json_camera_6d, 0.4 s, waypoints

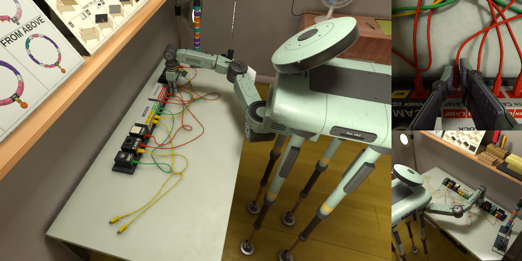R -131 -242 1490, 0 68 73, -22 71 -67, 10. Base. Camera 984, -1 -68 -73
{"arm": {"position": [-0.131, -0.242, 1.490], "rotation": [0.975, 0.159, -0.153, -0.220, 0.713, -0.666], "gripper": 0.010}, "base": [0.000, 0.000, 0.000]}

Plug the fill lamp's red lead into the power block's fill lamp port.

{"arm": {"position": [-0.138, -0.246, 1.492], "rotation": [0.974, 0.171, -0.151, -0.229, 0.716, -0.660], "gripper": 0.000}, "base": [0.000, 0.000, 0.000]}
